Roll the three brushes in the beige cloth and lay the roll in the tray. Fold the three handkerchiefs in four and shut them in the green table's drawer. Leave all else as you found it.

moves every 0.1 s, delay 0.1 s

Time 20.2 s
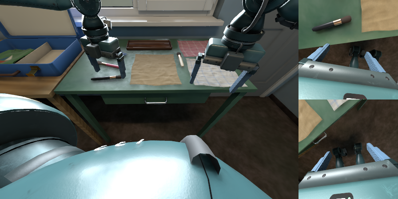C549 R552558315500600500593500463110e609516268 L463565340500600500593500464110e399498302 E521550

hold
R500498500 L500498500
R500494500e500494500 L500494500e500494500
R500487500e500487500 L500488500e500487500
R500481500e500481500 L500482500e500481500
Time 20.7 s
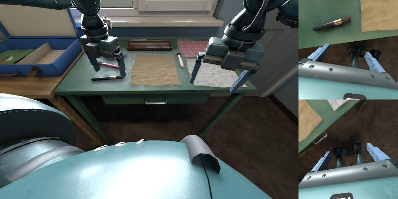C549 R552558315500600500593500463110e609515268 L463565340500600500593500464110e399498302 E521550

R500477500e500478500 L500477500e500479500
R500474500e499476500 L500473500e500477499
R500475500e499477500 L500474500e500477499
R500477500e500478500 L500477500e500478499
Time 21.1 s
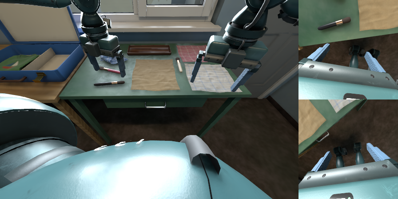C549 R552557315500600501593500463110e609515268 L463564340500600500593500464110e399498302 E521550

R500480500e500480500 L500480500e500479500
R500480500e500480500 L500480500e500479500
R500480500e500480500 L500480500e500479500
R500480500e500479500 L500480500e500480500
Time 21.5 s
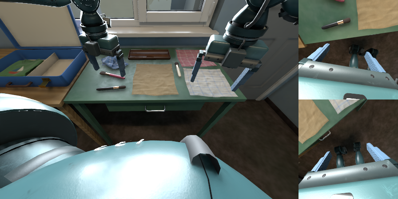C549 R552556315500600500593500463110e609515268 L463564340500600500593500464110e399498302 E521550

R500480500e500480500 L500480500e500480500
R500480500e500480500 L500480500e500480500
R500480500e500480500 L500480500e500480500
R500481500e500480500 L500481500e500480500
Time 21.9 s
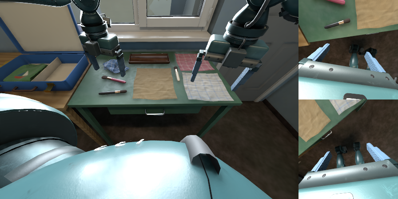C549 R552556315500600500593500463110e609515268 L463563340500600500593500464110e399498302 E521550

R500481500e500480500 L500481500e500480500
R500481500e500481500 L500481500e500480501
R500480500e500480500 L500480500e500480501
R500482500e500480500 L500482500e500480501
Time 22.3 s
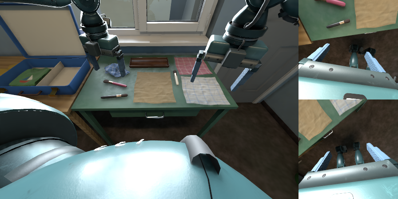C549 R552557315500600500593500463110e609515268 L463564340500600500593500464110e399498302 E521550

R500486500e501483500 L500487500e500482501
R500493500e501491500 L500493500e500489501
hold
R500500500 L500500500
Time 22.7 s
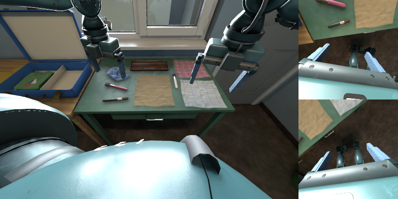C549 R552559315500600500593500463110e609516268 L463566340500600500593500464110e399498302 E521550

hold
hold
hold
B504500504
B514500515
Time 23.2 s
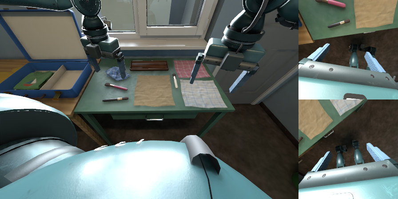C549 R552558315500600501593500463110e609516269 L463565340500600500593500464110e399498303 E521550

B529501530
B543502544
B554503555
B560503562
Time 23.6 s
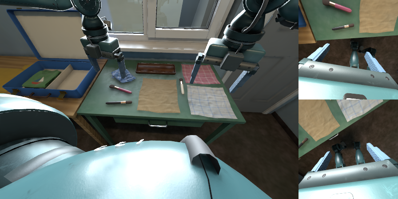C549 R552558315500600501593500463110e609516268 L463565340500600500593500464110e398498302 E521550

B563503565
B561503564
B556503559
B547503550
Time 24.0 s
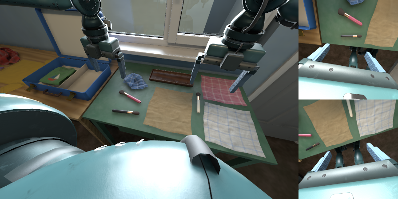C549 R552558315500600500593500463110e609516268 L463566340500600500593500464110e398498302 E521550

B536502538
B522501523
hold
hold
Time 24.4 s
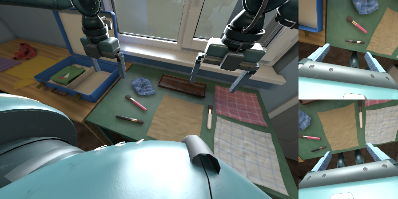C549 R552558315500600500593500463110e609516268 L463566340500600500593500464110e398498302 E521550

hold
hold
hold
hold
